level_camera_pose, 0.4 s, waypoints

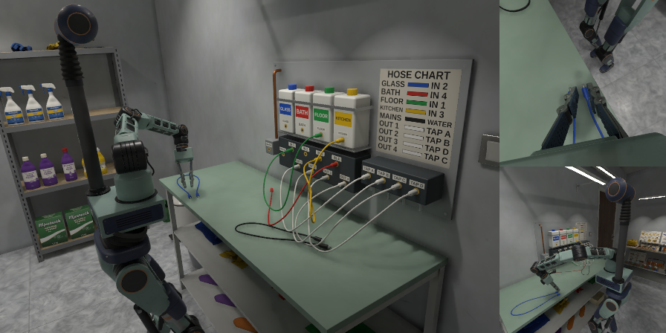R -356 623 1644, 14 87 -48, -96 -1 -29, 23. Base. Camera 700, -2 32 95, 100 6 0
R411656661514587452404499471023 B500500500

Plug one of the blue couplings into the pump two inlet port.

R411668661516587453406499467023
